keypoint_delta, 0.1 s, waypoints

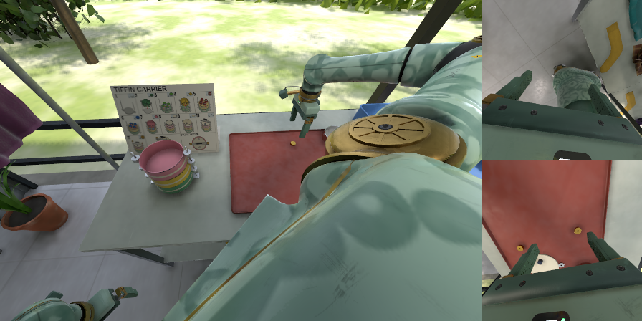R 227 419 508, -1 100 0, -15 0 99, 94. L -357 618 -58, 0 100 0, 65 0 76, 110. Base. Head -50 52. Camera 1387, 0 78 62, 100 0 0

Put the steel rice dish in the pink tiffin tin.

R549507523499499501501499501 L500500500 B500500499
